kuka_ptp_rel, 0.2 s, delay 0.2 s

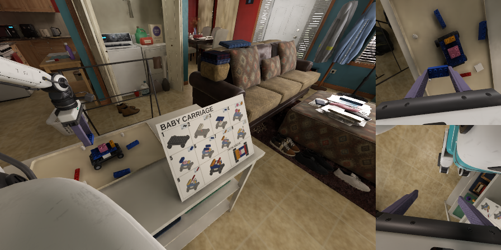R joints 113 52 -71 137 -52 104 -88, 242 -185 285, 0 0 -100, 0 100 0, 128. L joints 4 121 -52 84 -45 55 -67, 249 682 103, 1 1 -100, -51 -86 -1, 62. Torso joints 329. Base. Head 35 38. Camera 141 49 530, 65 45 -62, 57 -82 0

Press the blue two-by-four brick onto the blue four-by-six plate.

R: PTP_REL {A1 0.02, A2 -0.08, A3 -0.02, A4 -0.03, A5 -0.01, A6 -0.01, A7 0.04}
L: PTP_REL {A1 0.26, A2 3.20, A3 -1.61, A4 6.43, A5 0.58, A6 -4.06, A7 5.92}
L: GRIP(52.3)
